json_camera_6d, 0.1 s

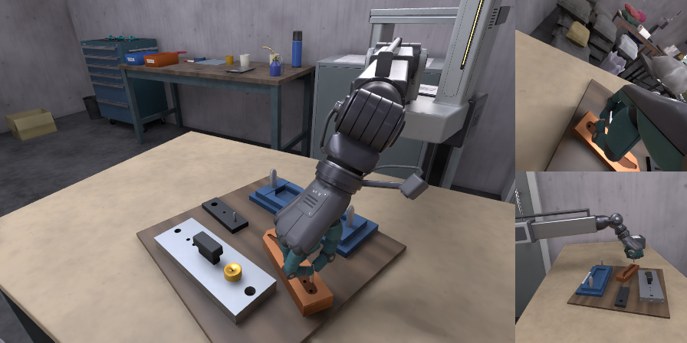R 78 149 434, 10 86 51, -85 33 -40, 0, tips 18 38 104, 19 55 103, 7 33 76, -8 29 69, -17 31 61. Base. Camera 407, -3 -88 -48
{"arm": {"position": [0.078, 0.149, 0.434], "rotation": [0.512, 0.393, -0.764, -0.854, 0.334, -0.400], "gripper": 0.000, "thumb": [0.018, 0.038, 0.104], "index": [0.019, 0.055, 0.103], "middle": [0.007, 0.033, 0.076], "ring": [-0.008, 0.029, 0.069], "little": [-0.017, 0.031, 0.061]}, "base": [0.000, 0.000, 0.000]}

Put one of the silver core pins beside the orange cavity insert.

{"arm": {"position": [0.079, 0.161, 0.441], "rotation": [0.512, 0.392, -0.764, -0.851, 0.349, -0.392], "gripper": 0.000, "thumb": [0.018, 0.041, 0.102], "index": [0.020, 0.053, 0.102], "middle": [0.007, 0.033, 0.076], "ring": [-0.008, 0.029, 0.067], "little": [-0.016, 0.031, 0.062]}, "base": [0.000, 0.000, 0.000]}
